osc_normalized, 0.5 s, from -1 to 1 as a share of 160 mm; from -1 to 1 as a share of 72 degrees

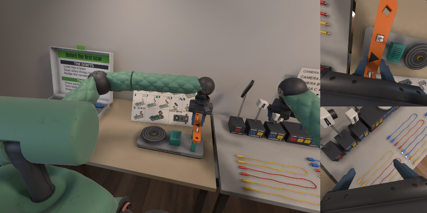R 653 -711 255, 32 -35 -88, -53 -84 14, 110. L 660 -329 163, 0 0 -100, -1 100 0, 35. Base. Camera -105 -267 679, 85 16 -50, 21 -98 6

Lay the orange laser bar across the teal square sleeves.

[0.000, 0.000, 0.000, 0.000, 0.000, 0.000, -1.00, 0.001, 0.001, -0.316, 0.000, 0.000, 0.000, 0.47, 0.000, 0.000, 0.000]
